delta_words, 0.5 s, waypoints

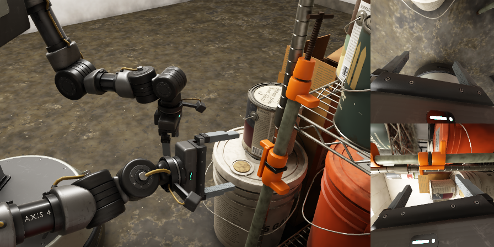R 97 488 544, 90 15 42, -2 96 -29, 110. L -39 648 799, 0 100 0, -17 0 -98, 110. Camera 1085, 0 58 81, 100 0 0

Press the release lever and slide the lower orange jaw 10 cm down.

R right 21 down 6 away 7 ccw 3 tipleft 1
